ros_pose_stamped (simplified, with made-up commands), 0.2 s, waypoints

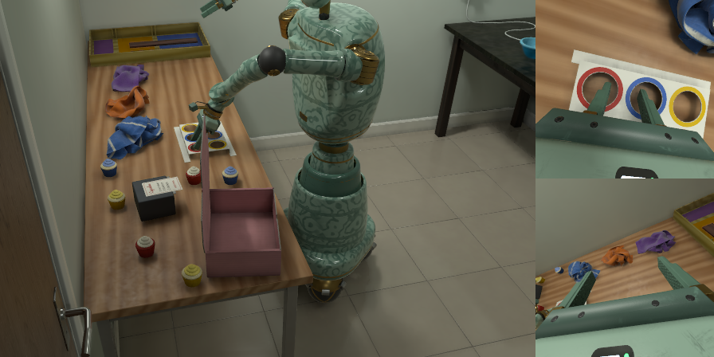R 366 -487 354, 84 -22 -50, -32 -94 -12, 110. L 589 -43 21, 50 -9 -86, -18 -98 0, 47. Base. Camera 1173 1699 1083, -38 -74 -56, -89 45 1
right_pose: {position: {x: 0.3664, y: -0.4869, z: 0.3540}, orientation: {x: 0.848, y: -0.169, z: 0.501, w: 0.030}}
right_gripper: {position: 0.1100}
left_pose: {position: {x: 0.5892, y: -0.0434, z: 0.0210}, orientation: {x: 0.961, y: -0.089, z: 0.261, w: 0.025}}
left_gripper: {position: 0.0473}
base: {forward: 0.0000, left: 0.0000, turn_left: 0.000}

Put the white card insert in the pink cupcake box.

right_pose: {position: {x: 0.3661, y: -0.4865, z: 0.3542}, orientation: {x: 0.848, y: -0.169, z: 0.501, w: 0.030}}
left_pose: {position: {x: 0.5889, y: -0.0434, z: 0.0213}, orientation: {x: 0.960, y: -0.089, z: 0.262, w: 0.025}}
left_gripper: {position: 0.0413}
base: {forward: -0.0001, left: -0.0003, turn_left: 0.000}
